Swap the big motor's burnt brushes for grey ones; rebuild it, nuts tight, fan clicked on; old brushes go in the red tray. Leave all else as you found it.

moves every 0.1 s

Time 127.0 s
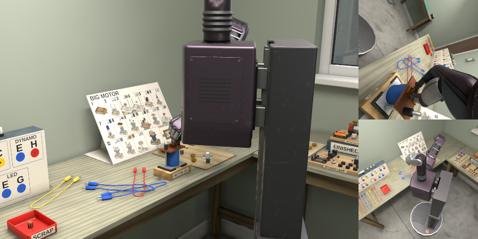C515 R495616604468591527436500423002t513528604i513548605m506538553r492535547l482535543e543516590

R500487499
R499487499
R498488498
R494487494500501500500
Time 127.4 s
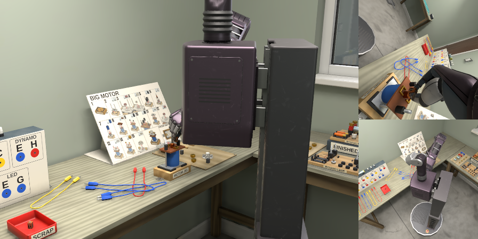C515 R495611604468591527436500424003t513528604i513548605m506538553r492535547l481535543e544512588

R488486487500502500500
R479487476500503500500
R470490466500504500500
R464493460500504500500
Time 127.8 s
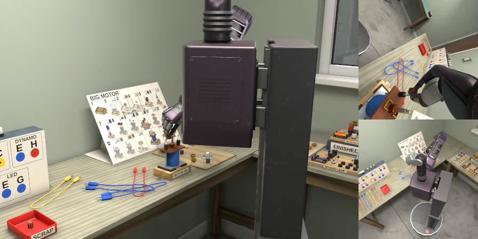C515 R490606597469591528433500426003t513528604i513548605m506538553r492535547l481535543e545508587

R461495457500504500500
R460498456500505500500
R460499456500505500500
R461501456500505501500
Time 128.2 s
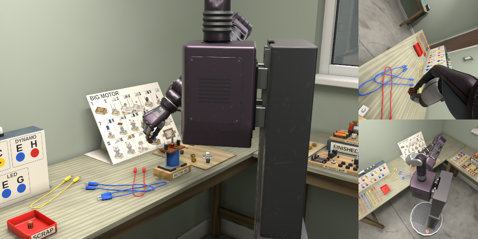C515 R472605578471591531428501431002t513528604i513548605m506538553r492535547l481535543e544516589

R460502455500505501500
R459502456500505500500
R460503457500506500500
R460505457500506500500
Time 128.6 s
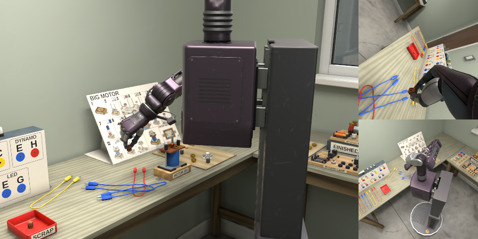C515 R455606561473591532423500437002t513528604i513548605m506538553r492535547l481535543e533535594

R460506456500505500500
R461507456501505500500
R461507456501505500500
R461508456500505500500
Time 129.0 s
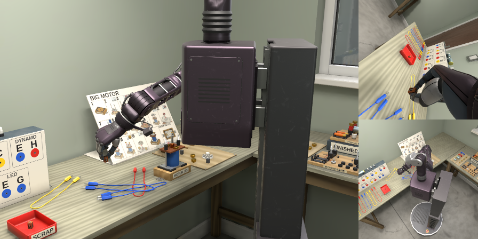C515 R439609543476591535418500443002t513528604i513548605m506538553r492535547l481535543e509553592

R461510456500505500500
R462511457500505501500
R462512457500505501500e450527464
R463514457500505501500e454523461
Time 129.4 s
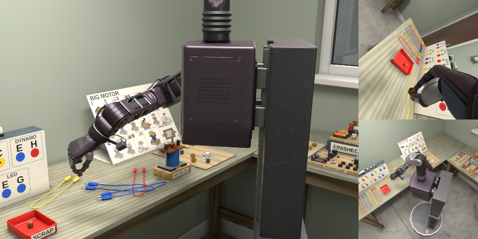C515 R423613526479591536414500449002t513528604i513548605m506538553r492535547l481535543e487567579

R463516457500505500500
R464520458500504500500
R466523460500504501500t502512496i502489496r500501500
R470528465500504501500
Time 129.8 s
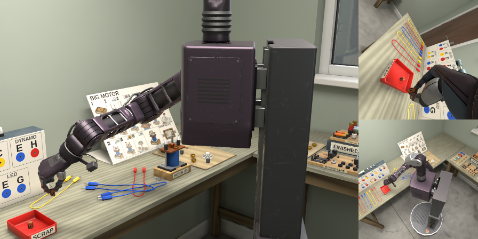C515 R409620511481591537411501454002t513528604i513548605m506538553r492536547l481535543e471575561

R475531471500503501500
R484529481500502500500
R493524491
R498514497
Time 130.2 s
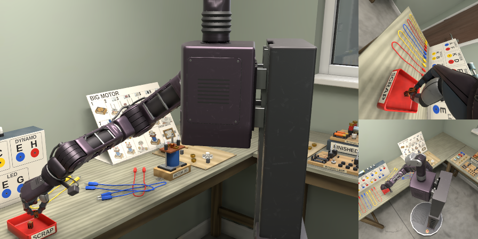C515 R400633500483591539409501458002t513528604i514548605m506538553r492536547l481535543e467581548

hold
hold
R501500499
hold
hold
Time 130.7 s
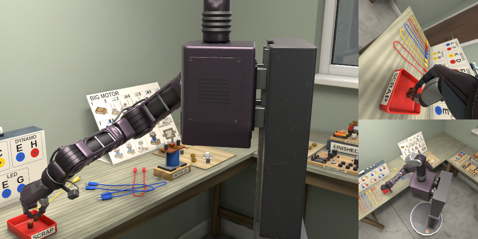C515 R400634500483591538409500458002t513528604i514548605m506538553r492536547l481535543e467581547

R500507499
R500515499e501503496
R501518499e502504495
R501516499e502504496
